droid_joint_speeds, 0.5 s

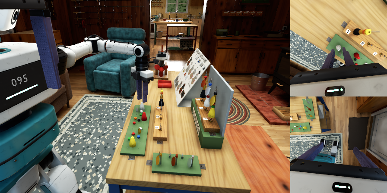R joints 154 32 -115 91 142 -104 53, 359 -169 1199, 0 0 -100, 0 -100 0, 128. L joints 69 96 -69 109 92 -89 70, 336 500 878, 0 0 -100, 83 -56 0, 33. Torso joints 303. Base. Camera 606 -350 1318, -26 86 -43, 96 29 0

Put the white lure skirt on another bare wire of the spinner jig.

[0.00, 0.00, 0.00, 0.00, 0.00, 0.00, 0.00, 0.00, -0.06, 0.00, -0.05, 0.00, -0.03, 0.10, 0.00, 0.74, 0.000, 0.000, 0.000, 0.000]
